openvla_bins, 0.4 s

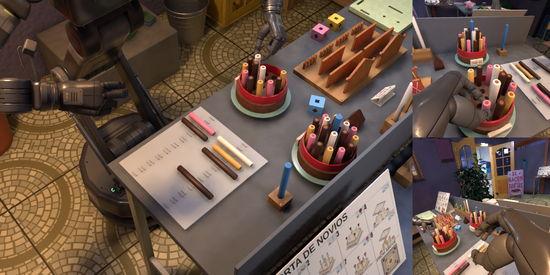R -213 -113 1073, 47 -13 87, 88 12 -45, 24, tips 15 27 124, 23 66 126, 7 66 125, -10 40 66, -21 39 60. L 172 -259 1468, -48 80 36, -63 -60 50, 4, tips 16 -33 125, 16 -59 126, 7 -45 63, -10 -43 56, -22 -40 53. Base. Camera 1932, 0 -62 -79

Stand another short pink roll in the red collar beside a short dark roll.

128 128 128 128 128 128 63 128 128 128 128 128 128 128 128 128 128 128 128 128 128 128 128 125 124 128 128 128 23 128 132 128 127 124 128 128 128 130 128 129 130 128 128 128 128 128 128
